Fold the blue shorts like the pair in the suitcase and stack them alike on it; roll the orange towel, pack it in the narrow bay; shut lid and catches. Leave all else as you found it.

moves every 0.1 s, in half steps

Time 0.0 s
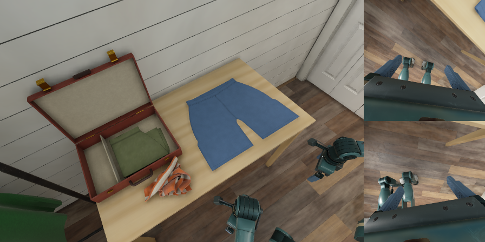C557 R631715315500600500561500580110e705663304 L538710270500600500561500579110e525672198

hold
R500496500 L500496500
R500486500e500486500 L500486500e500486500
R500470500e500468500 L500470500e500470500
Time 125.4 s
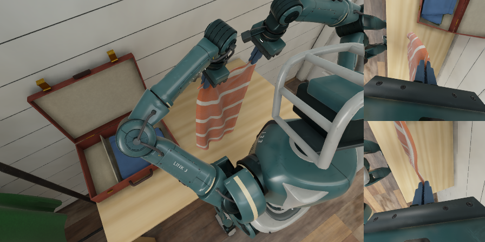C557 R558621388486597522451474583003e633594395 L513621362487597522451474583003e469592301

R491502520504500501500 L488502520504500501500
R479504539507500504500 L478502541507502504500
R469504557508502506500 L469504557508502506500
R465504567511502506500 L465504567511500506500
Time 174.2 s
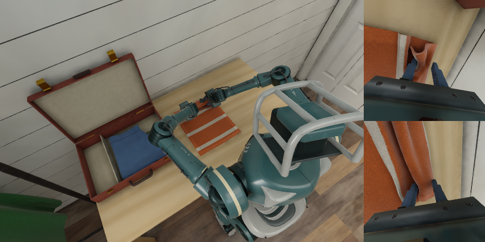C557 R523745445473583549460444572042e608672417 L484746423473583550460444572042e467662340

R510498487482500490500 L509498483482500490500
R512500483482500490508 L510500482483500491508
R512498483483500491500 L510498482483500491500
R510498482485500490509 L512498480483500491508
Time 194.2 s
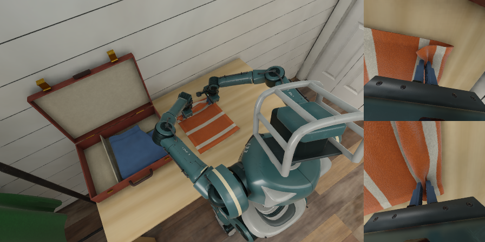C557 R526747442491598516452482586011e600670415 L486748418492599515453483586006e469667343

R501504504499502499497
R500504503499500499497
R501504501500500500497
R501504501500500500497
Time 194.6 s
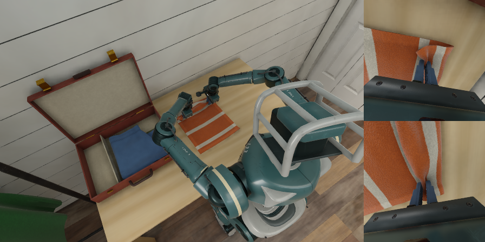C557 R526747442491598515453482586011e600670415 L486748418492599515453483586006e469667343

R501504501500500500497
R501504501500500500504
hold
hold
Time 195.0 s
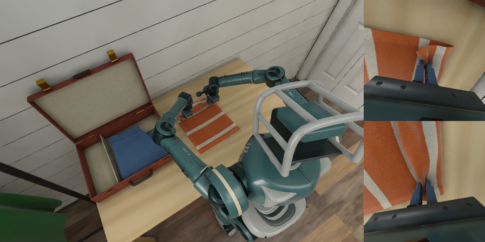C557 R526747442491598515453482586011e600670415 L486748418492599515453483586006e469667343

hold
R500502506504500501500 L499498504506500503500
R500498508510500504500 L496494507511500506500
R498494510514502506500 L493492507513500507500
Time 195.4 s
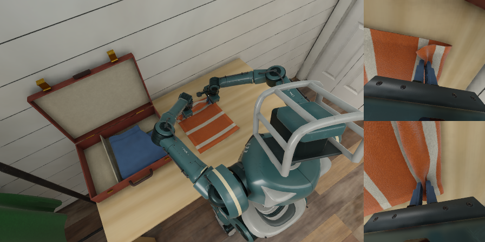C557 R526746443489597520453478585011e601670415 L485747419489597520453477585005e469666342

R498494510515500507500 L493494507513500507500
R496494510514500509500 L493496510513500507500
R496496513514500509500e504490501 L493498513515500507500
R494498514515500507500e503490500 L491500514515500507500
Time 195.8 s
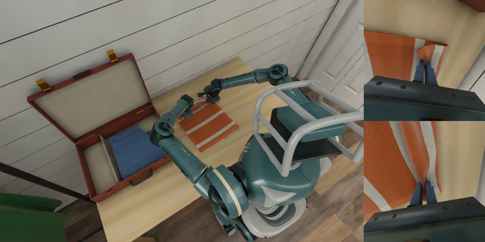C557 R525746445484594530455466583010e603668416 L484747421484594530455466583005e468664341

R493500515515500507504e501490499 L490500515514500509500
R493498515514500509500 L488500517514500509500
R493498515514500509500 L490498518515500510500
R493498513515500507500 L490498515515500510500
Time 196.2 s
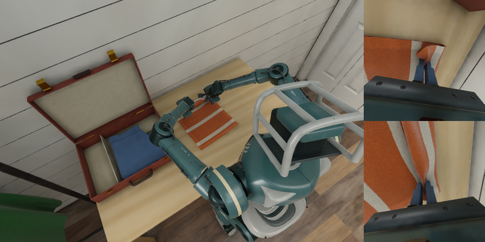C557 R524745448478589539457455579009e603667416 L482746424478589539457455579005e468664341

R496500510514500506504 L494498511515500507500
R497500506508500506500
L497500503
hold
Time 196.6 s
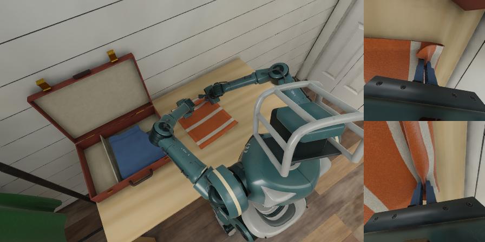C557 R523745449475586544459450576009e604667416 L481746425476587544458450576005e468663340

hold
hold
R499498501501500499509
R499498501501500499510
R499496504500500500507
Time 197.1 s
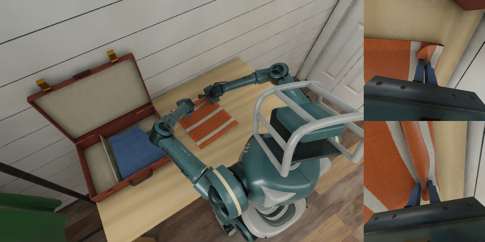C557 R523745450476586544459450576019e604666416 L481746425476587544458450576005e468663340

R499496504500500500506
R499496504
R497498503500500500513
R497496503
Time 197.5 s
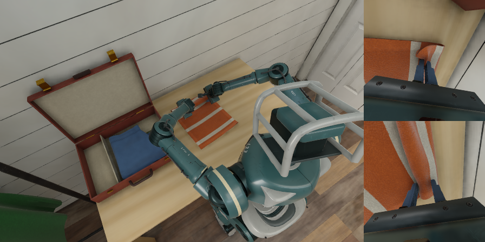C557 R523744451476586544459450576034e603666416 L481746425476587544458450576005e468663340

R497498503
R500498503499500499500
R500498500497500497500
hold
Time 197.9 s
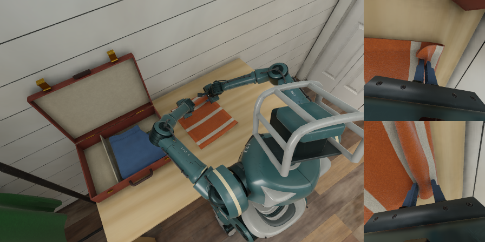C557 R522744451477587543458451577034e603666416 L481746425476587544458450576005e468663340

R500500500
hold
hold
R499498501507500504500
R497496503514500509500
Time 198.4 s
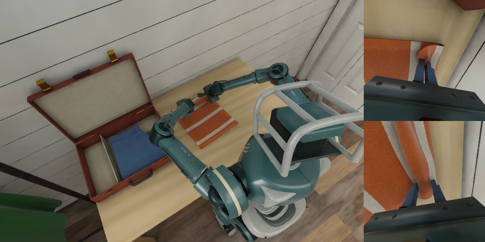C557 R522744451475585546459448575034e603666416 L481746425476587544458450576005e468663340

R497494503517500512500
R497494503518498510497
R499494501518498510500
R499496501517500509493e503496500
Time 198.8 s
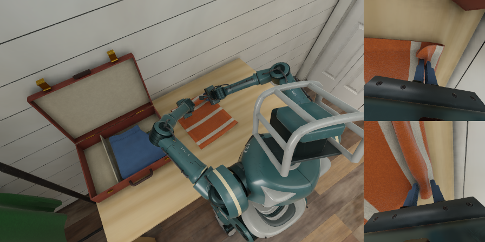C557 R522742452469577556463436567027e605666416 L481746425476587544458450576005e468663340

R500500500511500506500
R500502497504500501494 L500500500
R504506496
R504506493499500501494
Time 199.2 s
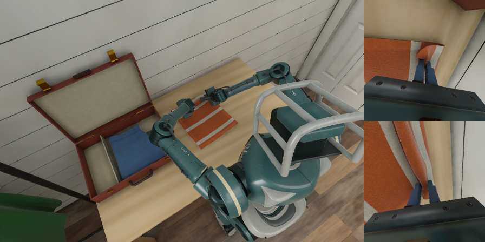C557 R522743451468574559464433565015e605666416 L481746425476587544458450576005e468663340

R504506493
R503506494500500500495
R503506494
R501504496500500500497
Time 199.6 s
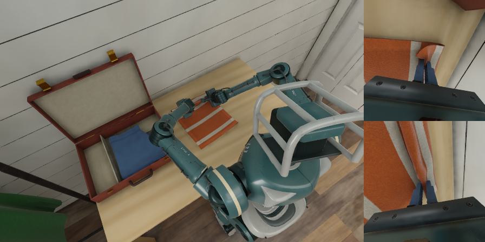C557 R523744450467574559464433565010e606667416 L481746425476587544458450576005e468663340

R501502499
R501502499500500500497
hold
R500500500500500500497
hold
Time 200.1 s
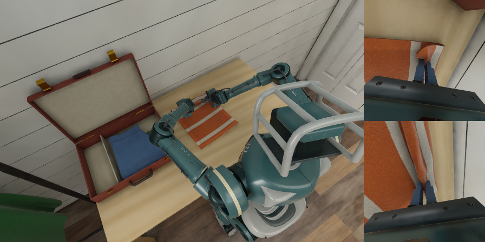C557 R523744450467574559465433565009e606667416 L481746425476587544458450576005e468663340

hold
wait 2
R501488496493500496500 L501488496497500500500
R504476493487500493500 L503474494496500499500
R506462492486500491500 L506460492494500497500e500472494
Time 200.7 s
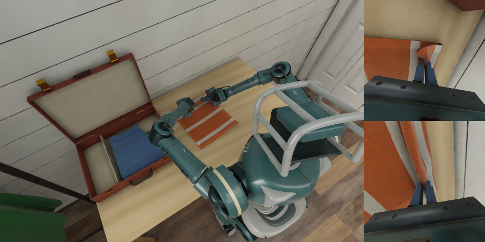C557 R523742449469577555463437568009e606664416 L482744425477588542458452577005e467662340

R507460490485500490500 L506458489493500496500e499472493
R507452490485500490500 L506452489493500496500e497470489
R506450489486500491500 L506448489493500496500
R507448490486500491500 L507446487493500496500
